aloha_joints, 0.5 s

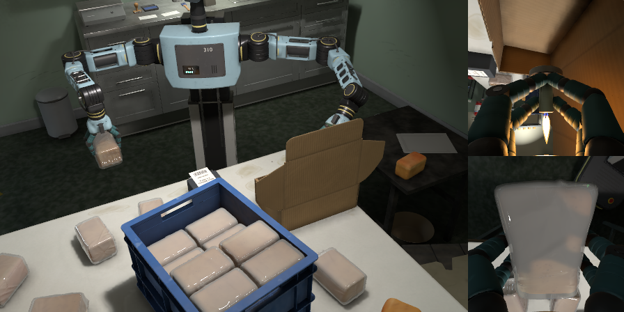R joints 91 71 -91 105 91 -94 -84, 439 -346 191, -7 -4 -100, -48 88 0, 74, tips 19 -43 131, 19 47 131, -19 47 131, -19 -46 131. L joints 74 86 -83 81 133 -55 -157, 530 454 207, 53 -51 -68, 70 72 0, 0, tips 18 8 129, 19 -6 127, -19 -15 130, -19 15 131. Torso joints 724. Base. Camera 1787 240 1064, -82 -6 -57, -4 100 -6
[1.295, 1.507, -1.443, 1.411, 2.319, -0.961, -2.734, 0.00, 0.018, 0.008, 0.129, 0.019, -0.006, 0.127, -0.019, -0.015, 0.130, -0.019, 0.015, 0.131, 1.582, 1.239, -1.585, 1.839, 1.581, -1.648, -1.474, 0.66, 0.019, -0.043, 0.131, 0.019, 0.047, 0.131, -0.019, 0.047, 0.131, -0.019, -0.046, 0.131, 0.724, 0.000, 0.000, 0.000]

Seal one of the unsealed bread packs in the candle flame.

[1.295, 1.507, -1.443, 1.411, 2.320, -0.961, -2.734, 0.00, 0.018, 0.007, 0.128, 0.019, -0.005, 0.126, -0.019, -0.003, 0.126, -0.019, 0.004, 0.126, 1.583, 1.239, -1.585, 1.839, 1.582, -1.650, -1.474, 0.53, 0.019, -0.039, 0.131, 0.019, 0.042, 0.131, -0.019, 0.041, 0.132, -0.019, -0.041, 0.131, 0.724, 0.003, -0.013, -0.008]
